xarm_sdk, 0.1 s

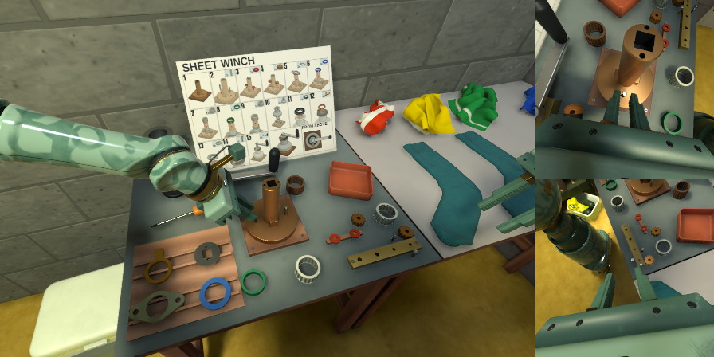R 470 -349 947, -12 57 -82, 98 21 0, 36. L 509 81 849, 21 -53 -82, -93 -37 0, 17. Base. Head 6 46. Camera 180 8 1294, 70 7 -72, 10 -100 0
right.set_servo_cartesian([470.4, -348.7, 946.6, -179.8, -35.3, 101.8])
right.set_gripper_position(276)
left.set_servo_cartesian([509.4, 81.1, 848.9, -179.9, -35.1, -68.3])
left.set_gripper_position(129)
base.move(0.0, 0.0, 0.0)
head.move(5.7, 45.7)

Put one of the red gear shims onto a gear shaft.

right.set_servo_cartesian([480.5, -319.7, 930.1, -179.7, -35.4, 105.3])
left.set_servo_cartesian([503.5, 97.5, 877.3, -179.9, -35.1, -71.3])
base.move(0.0, -0.1, 0.0)
head.move(5.8, 45.7)
